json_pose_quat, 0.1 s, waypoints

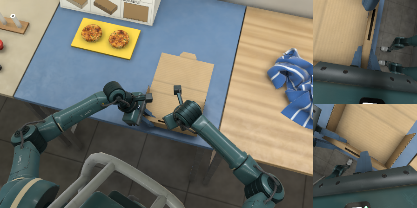R 494 -21 73, 24 22 -95, 68 -74 0, 0. L 480 68 26, 0 -56 -83, -100 0 1, 17. Base. Camera 67 -105 1184, 38 14 -91, 28 -96 -3
{"right": {"position": [0.494, -0.021, 0.073], "rotation": [0.060, -0.920, -0.357, -0.152], "gripper": 0.000}, "left": {"position": [0.480, 0.068, 0.026], "rotation": [0.211, 0.678, -0.673, 0.207], "gripper": 0.017}, "base": [0.000, 0.000, 0.000]}

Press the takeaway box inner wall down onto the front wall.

{"right": {"position": [0.494, -0.019, 0.055], "rotation": [0.067, -0.910, -0.377, -0.161]}, "left": {"position": [0.480, 0.068, 0.018], "rotation": [0.213, 0.678, -0.673, 0.206], "gripper": 0.000}, "base": [0.000, 0.000, -0.001]}
